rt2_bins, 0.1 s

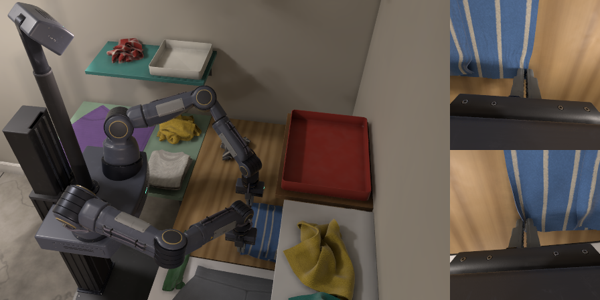R 569 -52 764, 1 0 -100, 100 -6 1, 5. L 574 176 764, 1 0 -100, -100 6 -1, 4. Base. Camera 681 -927 2154, -13 70 -70, 99 16 -2

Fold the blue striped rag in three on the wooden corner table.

0 128 128 128 129 129 128 239 128 128 128 128 128 128 239 128 128 128
